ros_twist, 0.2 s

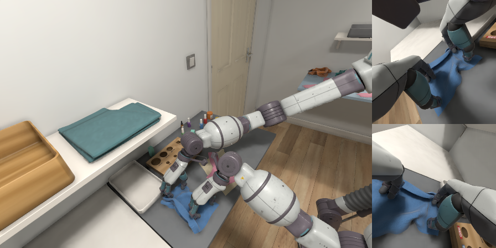R 869 146 25, 1 1 -100, 68 73 1, 45, tips 21 25 153, 30 91 154, 6 91 154. L 725 199 23, -1 -1 -100, -69 -72 1, 59, tips 21 -18 153, 30 -98 155, 6 -98 154. Base. Camera 624 604 755, 27 -78 -57, -96 -27 -9

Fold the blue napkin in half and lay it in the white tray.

right_twist: {linear: {x: 0.001, y: 0.000, z: -0.015}, angular: {x: 0.00, y: 0.00, z: 0.00}}
right_gripper: {position: 0.045}
right_thumb: {thumb_x: 0.000, thumb_y: 0.000, thumb_z: 0.000}
right_index: {index_x: 0.000, index_y: 0.000, index_z: 0.000}
right_middle: {middle_x: 0.000, middle_y: 0.000, middle_z: 0.000}
left_twist: {linear: {x: 0.001, y: 0.000, z: -0.013}, angular: {x: 0.00, y: 0.00, z: 0.00}}
left_gripper: {position: 0.059}
left_thumb: {thumb_x: 0.000, thumb_y: 0.000, thumb_z: 0.000}
left_index: {index_x: 0.000, index_y: 0.000, index_z: 0.000}
left_middle: {middle_x: 0.000, middle_y: 0.000, middle_z: 0.000}
cmd_vel: {linear: {x: 0.000, y: 0.000}, angular: {z: 0.00}}
